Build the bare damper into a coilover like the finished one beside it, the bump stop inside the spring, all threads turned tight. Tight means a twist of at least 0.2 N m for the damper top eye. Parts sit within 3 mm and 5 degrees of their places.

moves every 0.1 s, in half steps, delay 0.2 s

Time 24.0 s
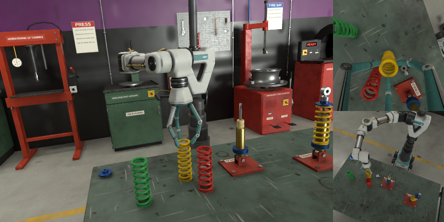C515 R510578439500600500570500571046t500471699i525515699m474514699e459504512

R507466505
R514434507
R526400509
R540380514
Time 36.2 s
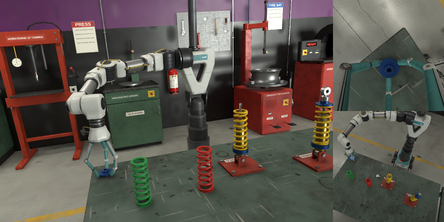C515 R428613457500600500582500558048t500470699i528516699m474516699e423514543

R574400501500504500500e503472493
R590402502
R600406500500504500500
R606412501502504500500
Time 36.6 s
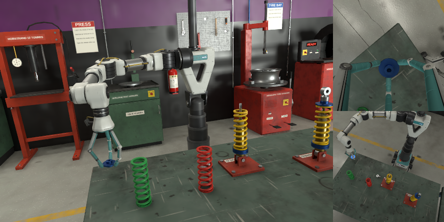C515 R436601456500600500582500557048t500470699i528516699m474516699e422510544

R610416500502506500500
R614420499
R614424499500504500500
R616426501500504500500
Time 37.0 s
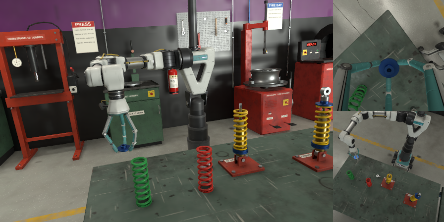C515 R453585456500600500584500555048t500470699i528516699m474516699e425506541

R616428501500504500500e540474455
R618430500500504498500e544472454
R618430499500504498500e550468453
R620434500502504498500
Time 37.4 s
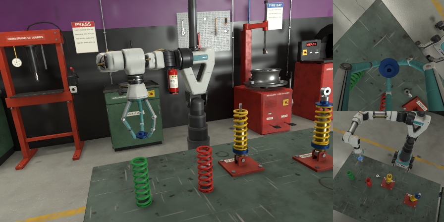C515 R473573456499600500585501553048t500470699i528516699m474516699e431502534

R620434500502506500500
R622440500
R622440500500504500500
R622440500500504498500
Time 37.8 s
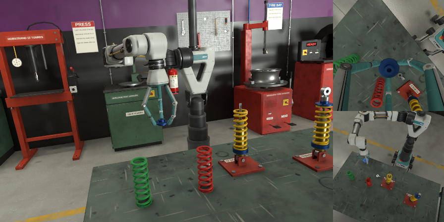C515 R494561455500600500586500550048t500470699i528516699m474516699e440496526

R623440502498504498500t500514497i479489494m520488494
R624444499500504500500
R627446501500504500500e590466461
R627446501500506500500
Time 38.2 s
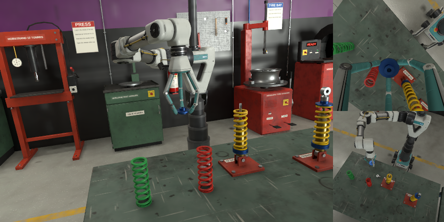C515 R515551454500600500588500548048t500470699i527516699m474516700e453491517

R627448501
R626452499498504500500
R628458498498504498500
R631468500
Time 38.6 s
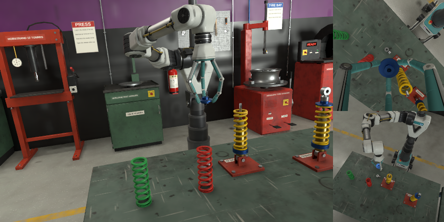C515 R537543454500600500589500545048t500470699i527517699m474516700e470485510

R627480501500504500500
R598512502500502500500
R562540502
R527542501
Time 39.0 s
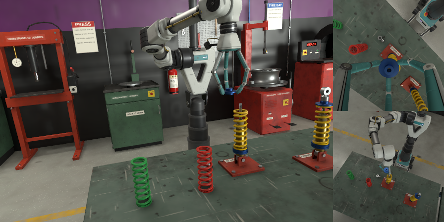C515 R560537453500600500590500543048t500470699i527517699m474516700e490482506

R506522501
hold
hold
hold
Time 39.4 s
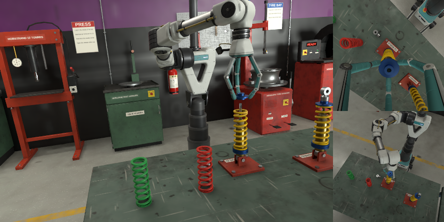C515 R568543453500600500590500543048t500470699i527517699m474516700e496484505

Ri479488494m521489494
hold
R501498504
hold
